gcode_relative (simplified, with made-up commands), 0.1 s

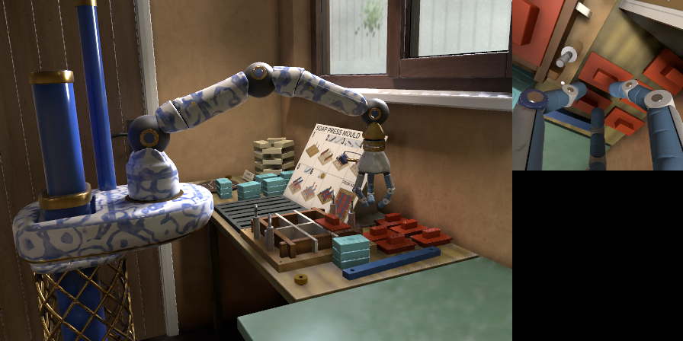R 632 -211 100, -1 1 -100, 100 5 -1, 32, tips 0 -24 146, 21 12 146, -21 12 146. Base. Camera -78 -1224 468, 33 92 -21, 94 -35 -4

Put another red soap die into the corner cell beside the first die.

G91 G1 X1.8 Y-0.1 Z-10.3 A-0.1 B0.2 C-0.1 S32.7
